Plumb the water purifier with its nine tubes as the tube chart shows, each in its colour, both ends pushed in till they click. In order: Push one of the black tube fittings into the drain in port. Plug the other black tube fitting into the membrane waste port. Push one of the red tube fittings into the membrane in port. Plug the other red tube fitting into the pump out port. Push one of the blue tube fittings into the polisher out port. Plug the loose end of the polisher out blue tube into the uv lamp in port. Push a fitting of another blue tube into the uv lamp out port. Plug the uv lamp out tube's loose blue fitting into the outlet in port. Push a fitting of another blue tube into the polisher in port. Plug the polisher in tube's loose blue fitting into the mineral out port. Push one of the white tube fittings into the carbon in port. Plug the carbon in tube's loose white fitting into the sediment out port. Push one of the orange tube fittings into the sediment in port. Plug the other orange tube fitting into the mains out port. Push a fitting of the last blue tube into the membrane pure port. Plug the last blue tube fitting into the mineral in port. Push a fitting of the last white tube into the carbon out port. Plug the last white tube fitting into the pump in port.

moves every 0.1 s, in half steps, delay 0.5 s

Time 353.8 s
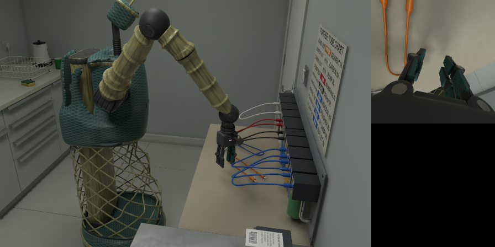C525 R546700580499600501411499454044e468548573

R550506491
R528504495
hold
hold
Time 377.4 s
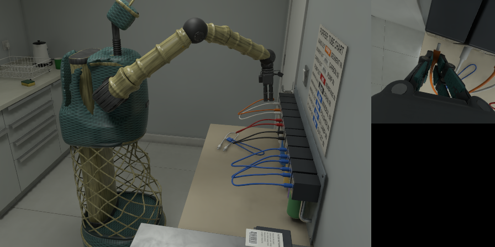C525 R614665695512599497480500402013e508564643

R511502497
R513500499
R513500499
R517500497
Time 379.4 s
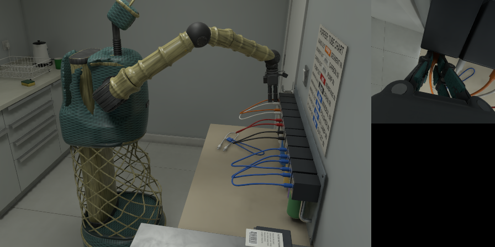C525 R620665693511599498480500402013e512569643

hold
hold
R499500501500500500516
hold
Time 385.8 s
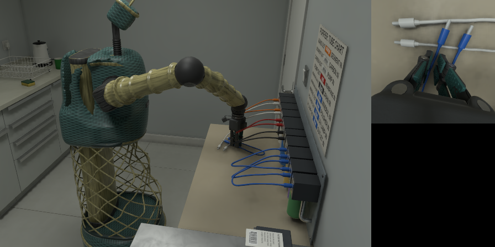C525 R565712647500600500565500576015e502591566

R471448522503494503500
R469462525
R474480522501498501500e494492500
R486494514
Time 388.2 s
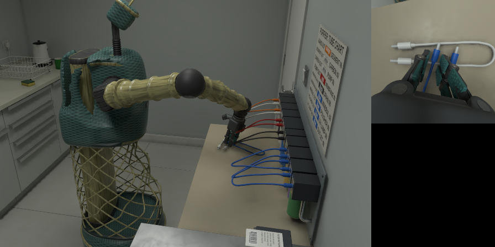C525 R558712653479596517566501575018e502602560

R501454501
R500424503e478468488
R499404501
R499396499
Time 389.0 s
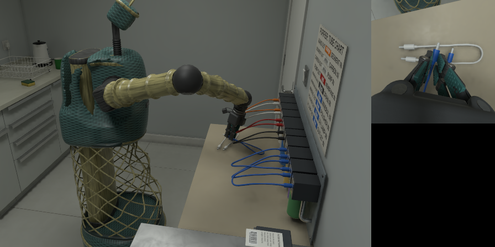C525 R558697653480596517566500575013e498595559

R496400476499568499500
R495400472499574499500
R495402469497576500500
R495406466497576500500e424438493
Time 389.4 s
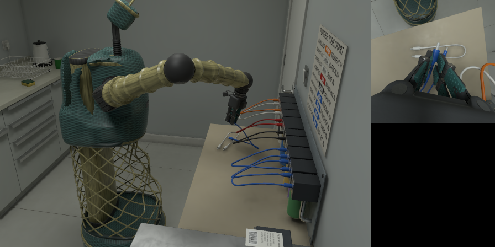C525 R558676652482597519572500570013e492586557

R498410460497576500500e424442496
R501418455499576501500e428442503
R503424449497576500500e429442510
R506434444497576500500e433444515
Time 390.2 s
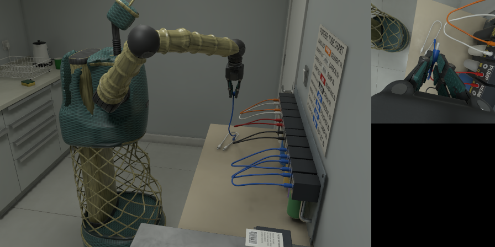C525 R557633635509597522592500462013e456557552

R522476408497578500500e471464534
R522482403497576503500
R524486401497574503500
R521490418499562501500
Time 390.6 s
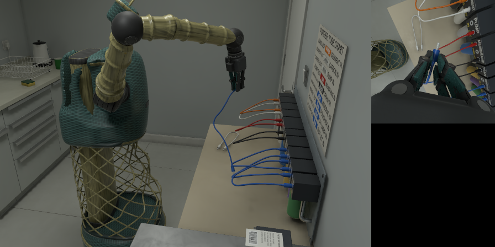C525 R560622619518598513555501417013e444547556

R515492441499546501500e504484524
R507496468497526500500e505492514
hold
R501500501
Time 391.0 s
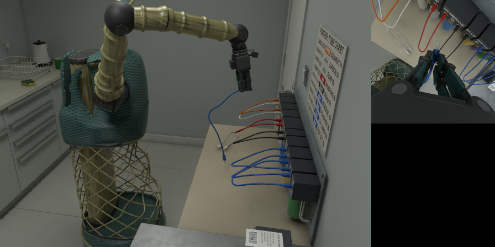C525 R564618601520598502508501400013e440541561

hold
hold
hold
hold
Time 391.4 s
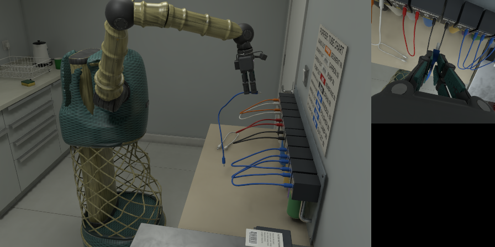C525 R567617589519598496478500402013e439537567

R500502500
hold
hold
R500498503
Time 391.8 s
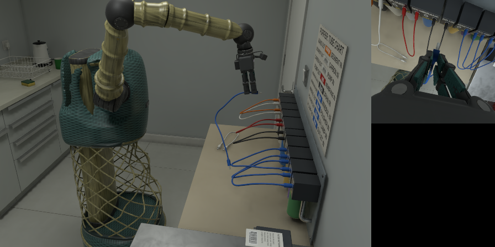C525 R567617589519598495479500402013e440537567

R500498503
hold
hold
hold
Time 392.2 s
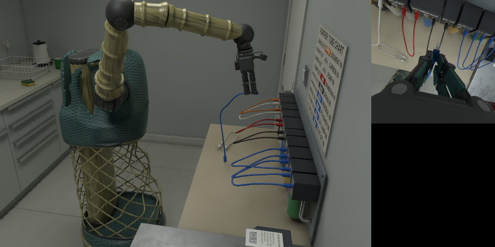C525 R567617589519598496479500402013e440537567

hold
hold
hold
hold
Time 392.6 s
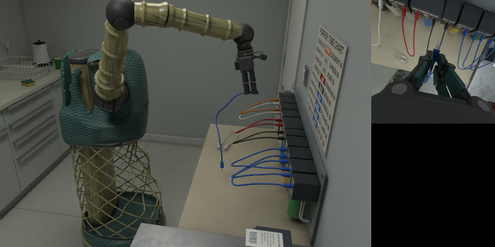C525 R567617590519598495479500402013e440537567

hold
hold
hold
hold
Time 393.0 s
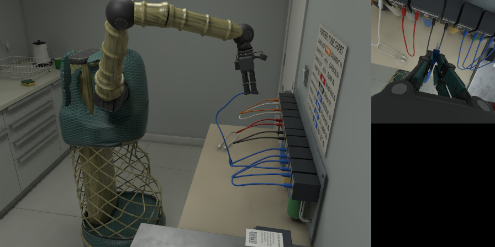C525 R567617590519598495479500402013e440537567

hold
hold
hold
hold
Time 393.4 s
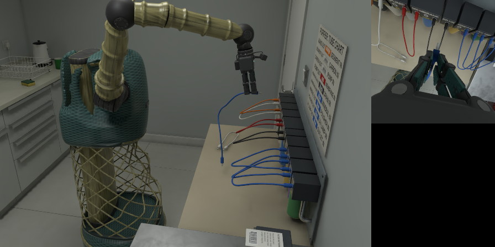C525 R567617590519598495479500402013e440537567

hold
hold
hold
hold
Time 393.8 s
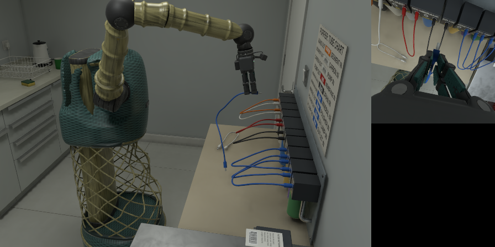C525 R567617590519598495479500402013e440537567

hold
hold
hold
hold
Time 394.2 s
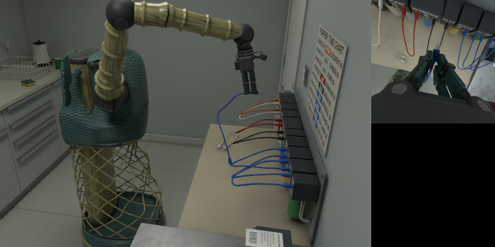C525 R567617590519598495479500402013e440537567

hold
hold
hold
hold
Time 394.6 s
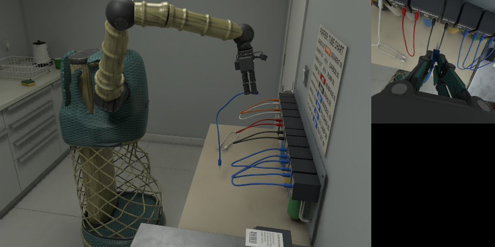C525 R567617590519598495479500402013e440537567

hold
hold
hold
hold
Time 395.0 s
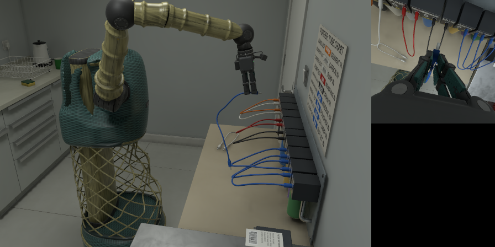C525 R567617590519598495479500402013e440537567

hold
hold
hold
hold
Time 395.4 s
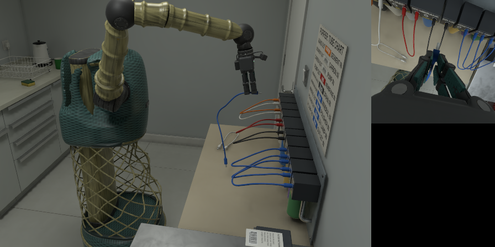C525 R567617590519598495479500402013e440537567

hold
hold
hold
hold
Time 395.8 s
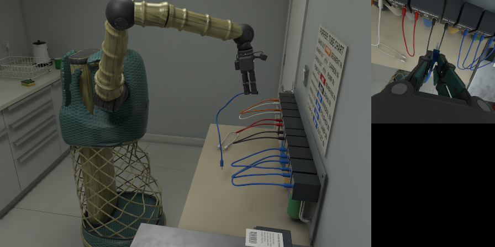C525 R567617590519598495479500402013e440537567

hold
hold
hold
hold
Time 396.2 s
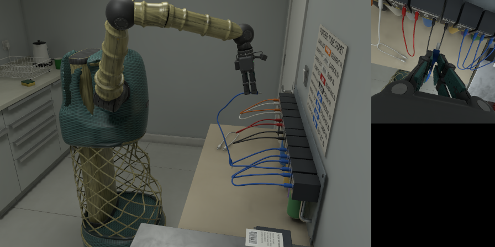C525 R567617590519598495479500402013e440537567

hold
hold
hold
hold
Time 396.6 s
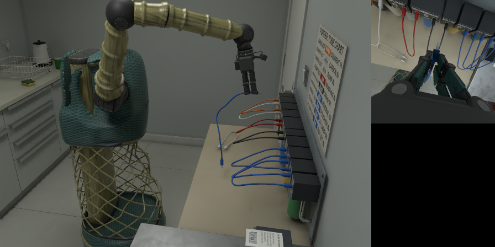C525 R567617590519598495479500402013e440537567

hold
hold
hold
hold
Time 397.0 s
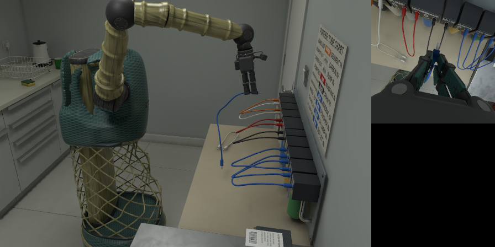C525 R567617590519598495479500402013e440537567

hold
hold
hold
hold
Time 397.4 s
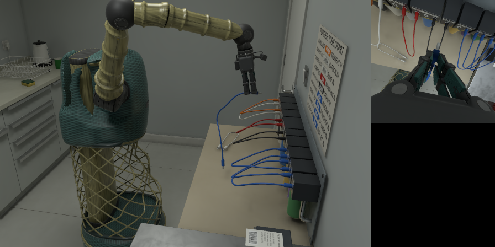C525 R567617590519598495479500402013e440537567

hold
hold
hold
hold
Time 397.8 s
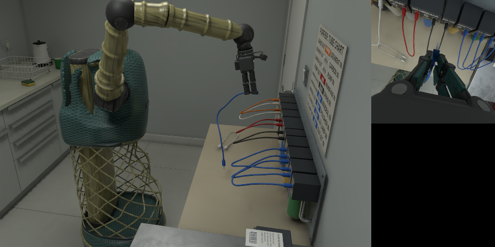C525 R567617590519598495479500402013e440537567

hold
hold
R500502503
R504522510
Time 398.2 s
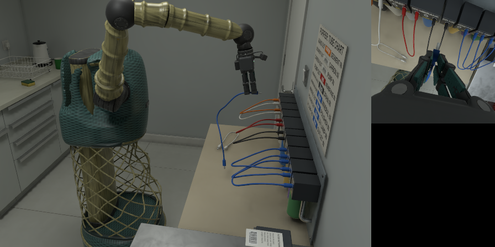C525 R567617590519598495479500402013e440537567

R508544520
R511562526
R512568530e534508506
R514570531
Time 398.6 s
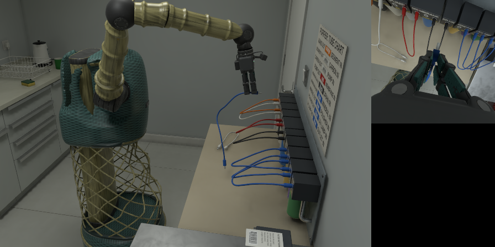C525 R567617590519598496479500402013e440537567

R517570531
R532562527
R551554523
R572544514e575530516
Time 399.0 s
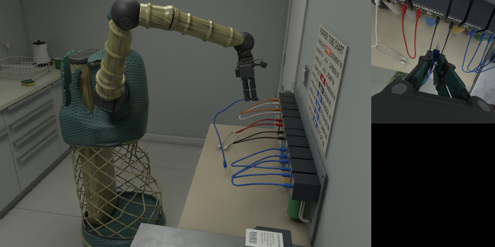C525 R569630595519598495479499402013e446538569

R581534505e575536514
R568534501e562534512
R548538501e549528508
R533544499
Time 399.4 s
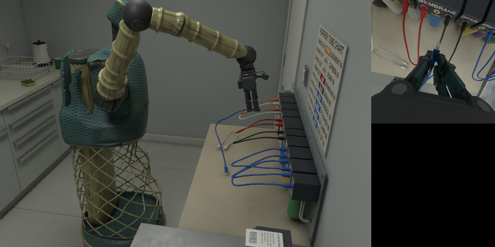C525 R575642600519598495479499402013e454540572

R523550497
R517550497
R514540497
R504522499
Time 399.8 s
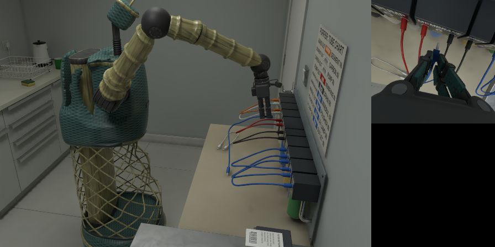C525 R590651601518598496478500402013e470547576

R500506500
hold
hold
hold
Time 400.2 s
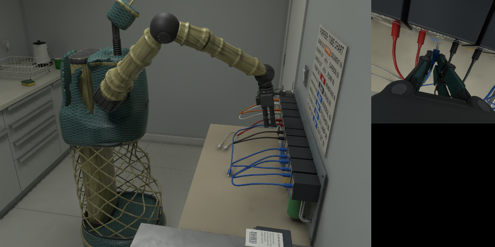C525 R595662601519598496479500402013e478552577

hold
R499496501
hold
hold
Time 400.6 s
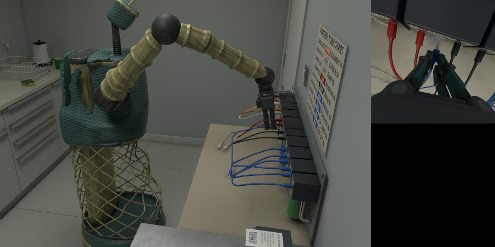C525 R595664600519598496479500402013e479553577

hold
R504500499
R511500497
R514500497
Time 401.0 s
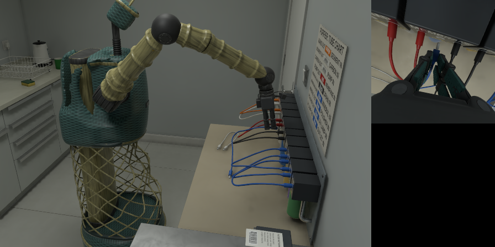C525 R595664600519598496479500402013e479553577

R513500499
R511500497
R513498499
R517500497e511512497
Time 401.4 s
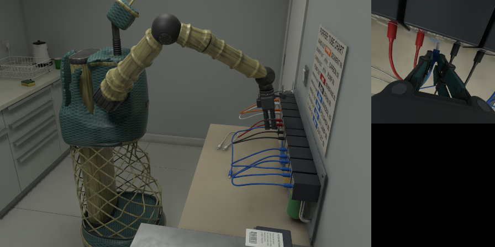C525 R597664600519598496478500402013e480553577

R524500496e514516497
R528500495
R533500493
R528500495
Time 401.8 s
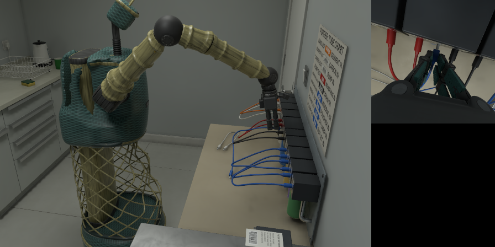C525 R599664600519598496479500402013e481555578

R524500493
R509500497
R494500500
R492500500
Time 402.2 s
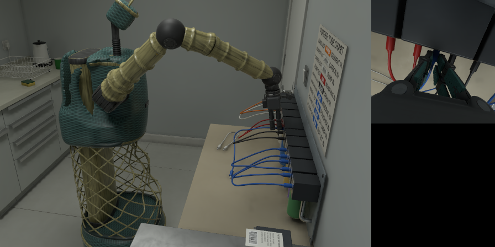C525 R602664599517599496479500402013e485558577

hold
R494498503
hold
R494498500
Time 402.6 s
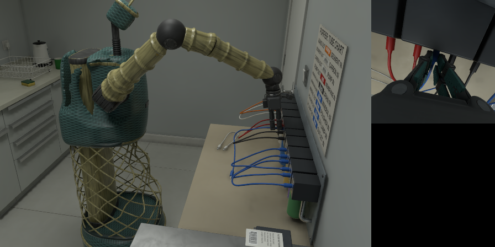C525 R602664599518598496479500402013e484558577

hold
R499498501500500500500
hold
hold
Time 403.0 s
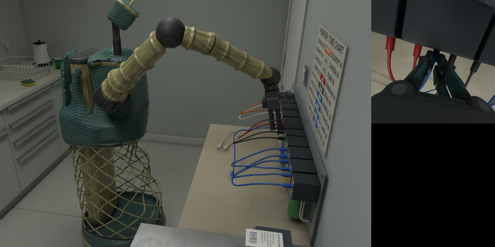C525 R602664599520598496479500402013e483556578

hold
R499498501
hold
hold
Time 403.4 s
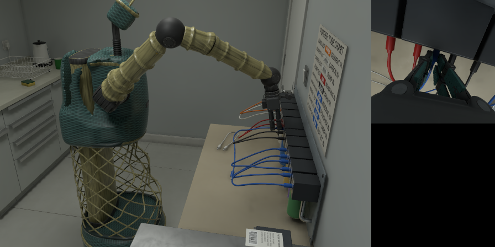C525 R602664599520598496479500402013e483556578

hold
R499498501500500500516
hold
hold
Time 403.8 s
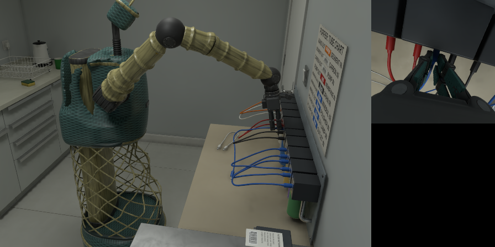C525 R602664599520598496479500402013e483556578

R500500500
hold
R494482500
R486456503500502500500
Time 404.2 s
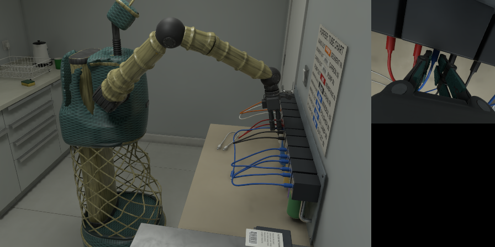C525 R602664599520598496479500402027e483556578

R467438498500508503500
R451436487501518507515
R434454472504532513500e452470491
R418480459507544518500
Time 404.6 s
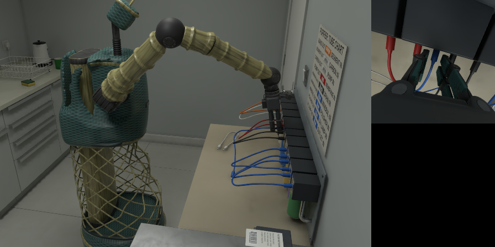C525 R601663599520598496479500402029e482556578

R409496449511552520500
R406496449514554520500
R407498451514554520500e448488467
R411504452515552519500
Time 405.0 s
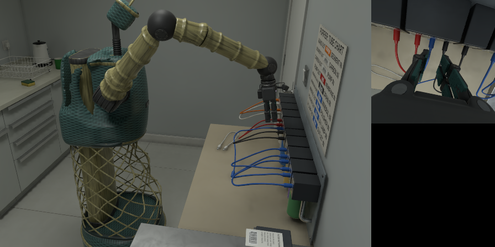C525 R591650596514599495466500406045e473548577

R420516455518552516500
R428526458520554514500
R441538465518554513500
R454552470520552512500e475522454
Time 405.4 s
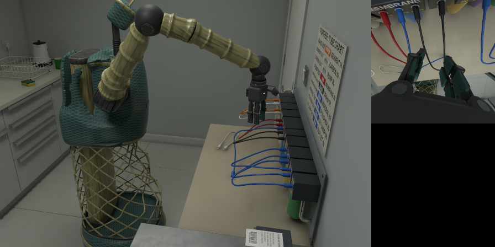C525 R571649586499600502432501427044e461544572

R466568474521552507500e481534446
R478580477521552505500e489540446
R486590483523552503500
R495598486523552500500
